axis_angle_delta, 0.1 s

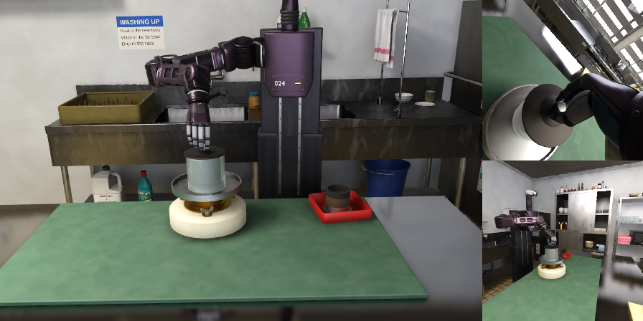R 518 -215 250, -2 -1 -100, 97 25 -2, 18, tips 13 21 105, 18 52 106, 3 51 105, -11 45 102, -23 47 92. Base. Camera 1669 64 601, -94 -14 -32, -14 99 -2

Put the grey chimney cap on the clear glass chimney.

position: 0.0 0.0 0.0; gripper: 3.3; thumb: 0.0 -0.9 0.0; index: 0.0 1.3 0.0; middle: 0.0 1.3 0.0; ring: 0.0 1.7 0.0; little: -0.1 1.4 0.0
base: 0.0 0.0 0.0
